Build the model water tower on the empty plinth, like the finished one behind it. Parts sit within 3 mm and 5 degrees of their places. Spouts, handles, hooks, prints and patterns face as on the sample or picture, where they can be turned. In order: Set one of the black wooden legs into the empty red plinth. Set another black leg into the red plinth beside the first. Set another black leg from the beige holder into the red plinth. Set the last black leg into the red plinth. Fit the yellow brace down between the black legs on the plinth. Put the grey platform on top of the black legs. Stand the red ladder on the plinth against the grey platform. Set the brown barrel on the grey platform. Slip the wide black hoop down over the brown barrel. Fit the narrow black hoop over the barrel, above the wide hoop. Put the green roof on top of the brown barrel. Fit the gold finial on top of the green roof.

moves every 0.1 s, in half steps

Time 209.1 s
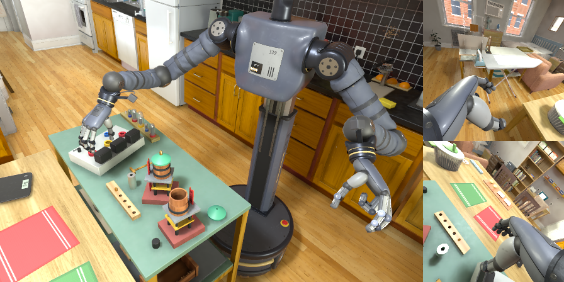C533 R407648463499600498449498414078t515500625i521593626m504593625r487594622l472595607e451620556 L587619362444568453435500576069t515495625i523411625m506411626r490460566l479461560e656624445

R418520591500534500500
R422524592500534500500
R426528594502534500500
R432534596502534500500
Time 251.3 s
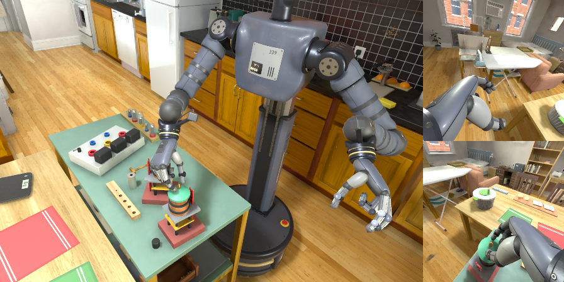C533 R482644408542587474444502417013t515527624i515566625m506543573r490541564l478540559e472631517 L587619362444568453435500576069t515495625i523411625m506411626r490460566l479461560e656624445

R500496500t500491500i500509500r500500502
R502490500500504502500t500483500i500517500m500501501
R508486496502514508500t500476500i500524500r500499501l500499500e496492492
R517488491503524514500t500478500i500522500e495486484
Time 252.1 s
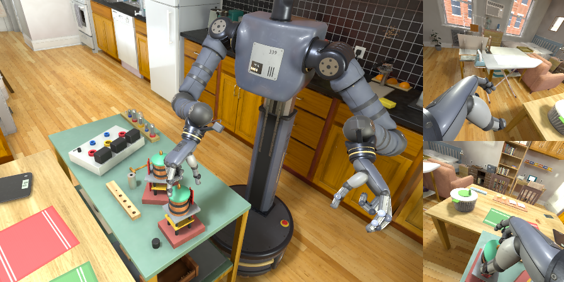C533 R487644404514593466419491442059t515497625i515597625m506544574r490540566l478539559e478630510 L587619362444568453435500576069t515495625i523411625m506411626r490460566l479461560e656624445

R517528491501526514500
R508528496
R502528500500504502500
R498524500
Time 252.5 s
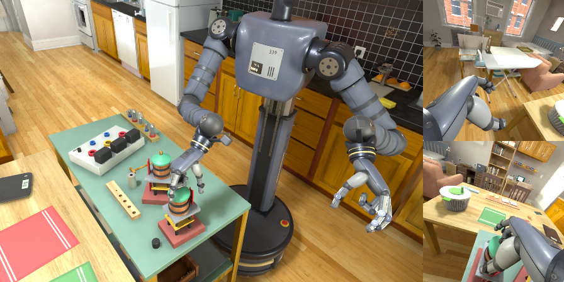C533 R488650403506594465415487449059t515497625i515597625m506544574r490540566l478539559e484632507 L587619362444568453435500576069t515495625i523411625m506411626r490460566l479461560e656624445

R498520500
R500520500
R500520500
R500520500r500500501
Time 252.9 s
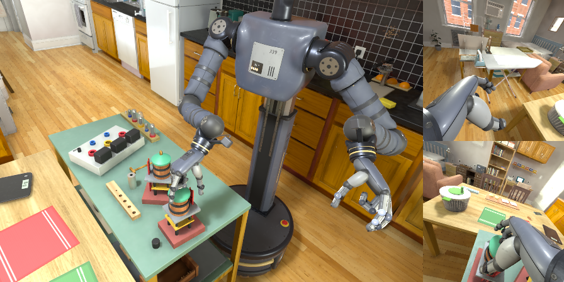C533 R488650403505593465415486449059t515497625i515597625m506544573r490540565l479539559e485632508 L587619362444568453435500576069t515495625i523411625m506411626r490460566l479461560e656624445

Rm500499502
hold
Rr500501502
hold
R498520500
R498524500
Rm501500502r499500502
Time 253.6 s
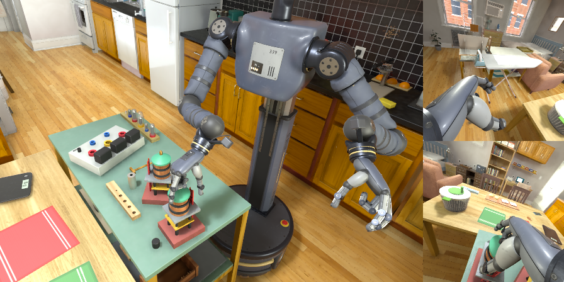C533 R488651403505593465415485449058t515497625i515597625m506543574r490541565l479539559e485632508 L587619362444568453435500576069t515495625i523411625m506411626r490460566l479461560e656624445

R498524500
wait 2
Rr500499502
hold
R498516500
R498506500
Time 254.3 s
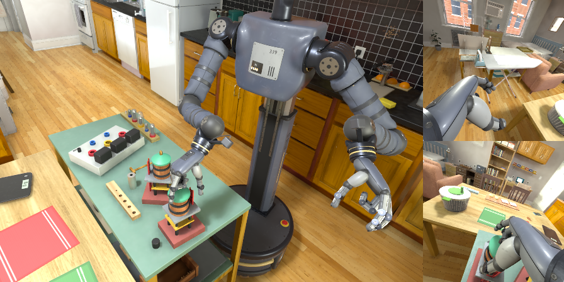C533 R488650403505594465415485449058t515497625i515597625m507543574r490540567l479539559e485632507 L587619362444568453435500576069t515495625i523411625m506411626r490460566l479461560e656624445

R498484502
R498460504e486488493
R498434508m500501499r500500499
R499424512
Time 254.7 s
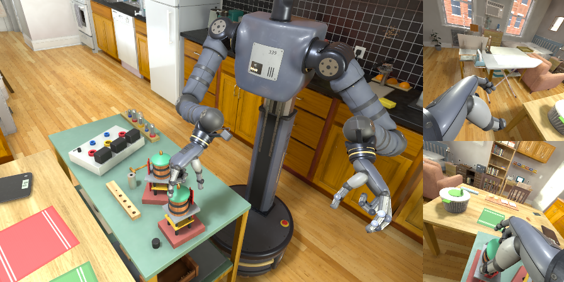C533 R488643404506594465415487449058t515497625i515597625m507543576r490540567l479539559e483630506 L587619362444568453435500576069t515495625i523411625m506411626r490460566l479461560e656624445

R499428512m499500499
R500440508
R498456504
R500474504
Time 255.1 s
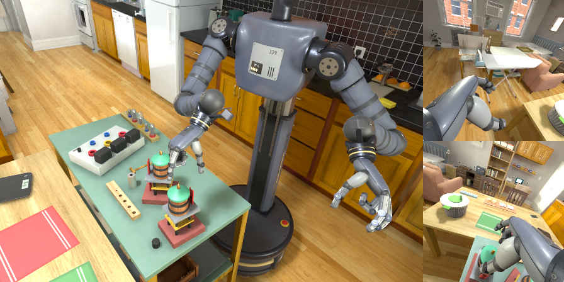C533 R488630406506594465415487449058t515497625i515597625m506543575r490540567l479539559e481626503 L587619362444568453435500576069t515495625i523411625m506411626r490460566l479461560e656624445

R500488502
R500496502
hold
hold
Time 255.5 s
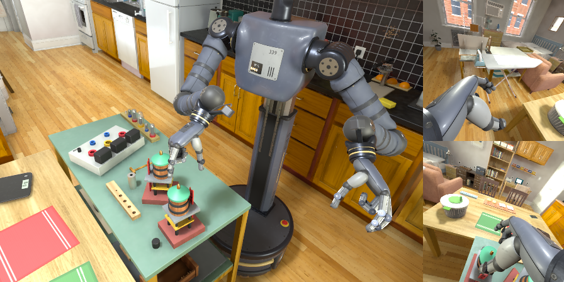C533 R488628406506594465415487449058t515497625i515597625m506543575r490540567l479539559e481626502 L587619362444568453435500576069t515495625i523411625m506411626r490460566l479461560e656624445

hold
R510494501
R524486503
R550472507e509488481
R570462508e498470470
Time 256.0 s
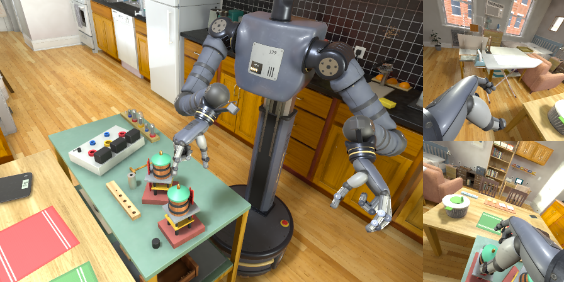C533 R493625407506594465415487449058t515497625i515597625m506543575r490540567l479539559e482625500 L587619362444568453435500576069t515495625i523411625m506411626r490460566l479461560e656624445

R580456509e486450461
R574458508e484444459
R554468507e492456467
R534480506e497472480
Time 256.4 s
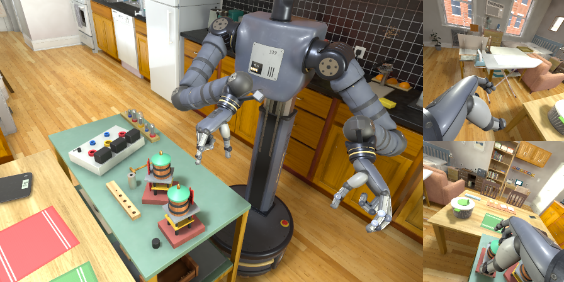C533 R508617409506594465415486449058t515497625i515597625m506543575r490540567l479539559e480615492 L587619362444568453435500576069t515495625i523411625m506411626r490460566l479461560e656624445

R516490503e495482490
Re490486495
R500500500
Re490488499
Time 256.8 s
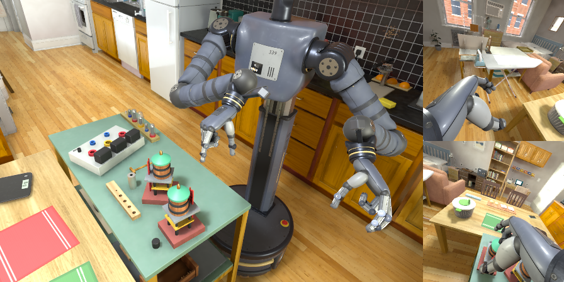C533 R510616409506594465415487449058t515497625i515597625m506543575r490540567l479539559e479612491 L587619362444568453435500576069t515495625i523411625m506411626r490460566l479461560e656624445

hold
hold
hold
hold
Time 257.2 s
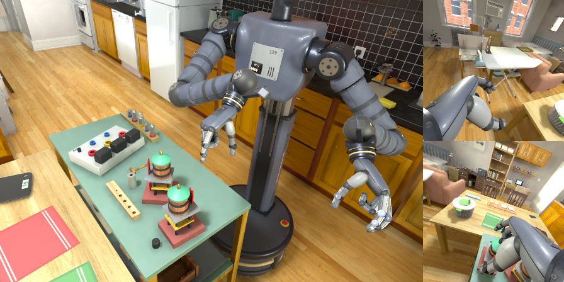C533 R510616409506594465415487449058t515497625i515597625m506543575r490540567l479539559e478611491 L587619362444568453435500576069t515495625i523411625m506411626r490460566l479461560e656624445

hold
hold
hold
hold
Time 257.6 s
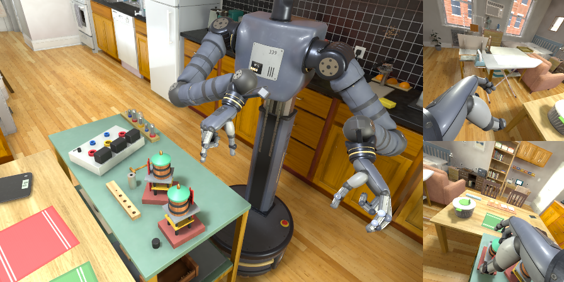C533 R510616409506594465415487449058t515497625i515597625m506543575r490540567l479539559e478611491 L587619362444568453435500576069t515495625i523411625m506411626r490460566l479461560e656624445

hold
hold
hold
hold
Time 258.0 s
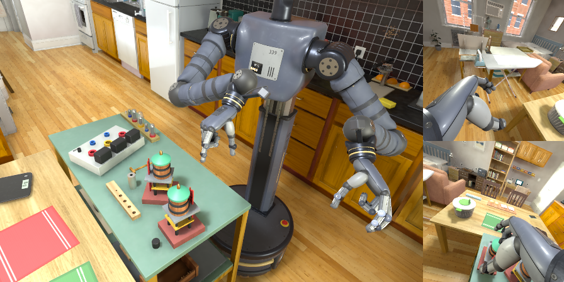C533 R510616409506594465415487449058t515497625i515597625m506543575r490540567l479539559e478611491 L587619362444568453435500576069t515495625i523411625m506411626r490460566l479461560e656624445

done
